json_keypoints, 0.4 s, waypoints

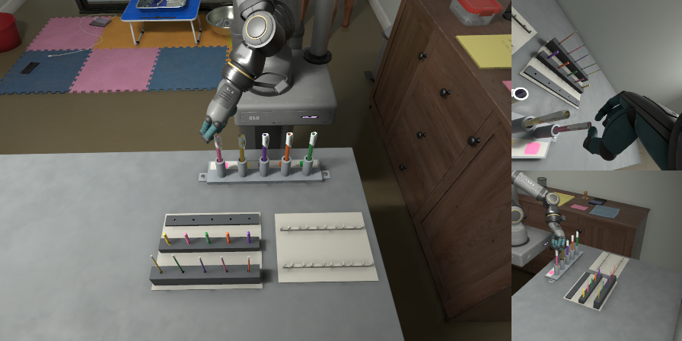R 385 -125 142, -7 -35 -94, 87 -48 11, 6, tips 14 26 90, 15 53 92, 6 36 62. Base. Camera 839 -30 602, -62 -1 -79, 0 100 -2
{"arm": {"points": [393.2, -82.9, 254.3, 373.8, -118.4, 140.6, 396.3, -130.7, 143.5], "thumb": [14.5, 26.3, 90.3], "index": [14.7, 53.0, 91.8], "middle": [5.8, 36.3, 62.1]}, "base": [0.0, 0.0, 0.000]}

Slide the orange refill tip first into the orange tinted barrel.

{"arm": {"points": [403.2, -82.9, 274.3, 383.5, -118.3, 160.5, 406.5, -130.9, 163.5], "thumb": [14.5, 26.2, 90.3], "index": [14.7, 53.2, 91.1], "middle": [5.7, 36.3, 62.4]}, "base": [0.1, 0.0, 0.000]}
